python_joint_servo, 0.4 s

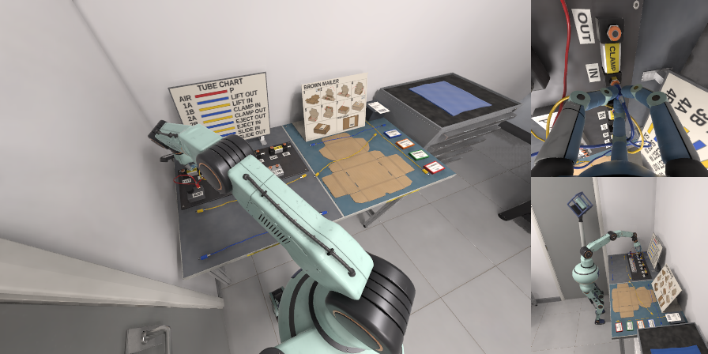R joints -30 64 44 -23 59 70, 671 298 83, 30 -17 -94, 81 -47 34, 6, tips 0 -11 146, 10 6 146, -10 5 146. Torso joints 315. Base. Head -20 53. Camera 38 185 709, 56 -21 -80, -34 -94 0
arm.servo_j([-0.515, 1.124, 0.769, -0.401, 1.029, 1.216])
arm.gripper.move(0.006)
arm.move_thumb(0.000, -0.011, 0.146)
arm.move_index(0.010, 0.006, 0.146)
arm.move_middle(-0.010, 0.005, 0.146)
torso.move(0.315)
base.move(0.000, 0.000, 0.000)
head.move(-0.350, 0.926)

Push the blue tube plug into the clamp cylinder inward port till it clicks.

arm.servo_j([-0.513, 1.153, 0.757, -0.405, 1.014, 1.221])
arm.gripper.move(0.035)
arm.move_thumb(0.000, 0.019, 0.124)
arm.move_index(-0.027, -0.016, 0.110)
arm.move_middle(0.025, -0.015, 0.112)
